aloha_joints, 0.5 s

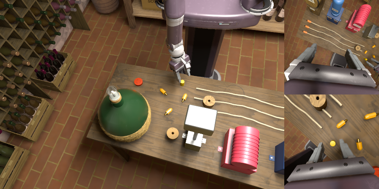R joints -17 12 87 86 153 23 -7, 291 -77 84, 20 24 -95, 77 -64 0, 52. L joints 49 -2 6 132 28 30 117, 307 395 408, 36 6 -93, 17 -99 0, 94. Torso joints 811. Base. Camera 895 -21 1037, -43 -23 -88, -24 96 -13
[0.859, -0.027, 0.099, 2.310, 0.496, 0.518, 2.049, 1.00, -0.294, 0.213, 1.519, 1.500, 2.668, 0.399, -0.118, 0.55, 0.811, 0.000, 0.000, 0.000]

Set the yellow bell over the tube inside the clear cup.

[0.860, -0.027, 0.094, 2.313, 0.495, 0.519, 2.049, 1.00, -0.299, 0.428, 1.467, 1.398, 2.736, 0.455, -0.186, 0.47, 0.810, 0.000, 0.000, 0.000]
